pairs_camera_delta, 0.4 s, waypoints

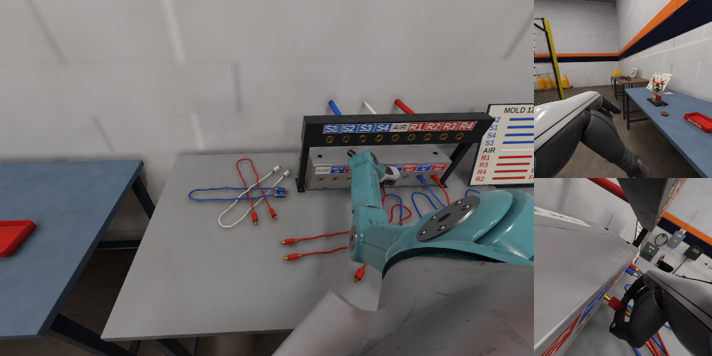R 423 28 830, 18 54 82, 97 -21 -8, 5, tips 19 33 107, 18 59 108, 6 46 62. L -588 380 153, -30 9 95, 95 8 29, 72, tips 15 12 123, 16 -106 124, 6 -44 74. Base. Head -42 42. Camera 1449, 0 -74 -67

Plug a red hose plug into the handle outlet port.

R: position x=-1 y=-2 z=+1 rotation rx=+0.1 ry=-0.1 rz=+0.0 grip=-5 thumb thumb_x=+2 thumb_y=+23 thumb_z=-14 index index_x=+6 index_y=-23 index_z=-17 middle middle_x=+0 middle_y=+0 middle_z=+0 | L: position x=+0 y=+0 z=+0 thumb thumb_x=+0 thumb_y=+0 thumb_z=+0 index index_x=+0 index_y=+0 index_z=+0 middle middle_x=+0 middle_y=+0 middle_z=+0 | base forward=+0 left=+0 turn_left=+0.0 | head pan=+0.1 tilt=+0.0
